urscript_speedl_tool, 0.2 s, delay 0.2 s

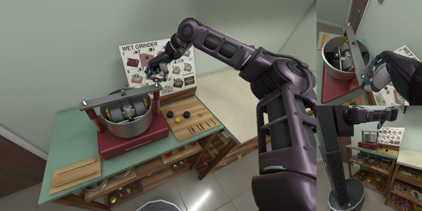R -10 279 406, -7 98 -16, -92 0 38, 14, tips 14 20 91, 14 56 92, 5 38 54, -8 35 48, -18 35 43. Base. Head -8 46. Camera 1392, 0 72 69, 100 0 0

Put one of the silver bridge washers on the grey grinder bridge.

speedl(in_tool([0.006, -0.002, 0.014, 0.00, 0.24, 0.00]), a=5)
rq_move(255)
set_thumb([0.000, 0.000, 0.000])
set_index([0.000, 0.000, 0.000])
set_middle([0.000, 0.000, 0.000])
set_ring([0.000, 0.000, 0.000])
set_little([0.000, 0.000, 0.000])
set_base([0.000, 0.000, 0.00])
set_head([0.00, 0.00])
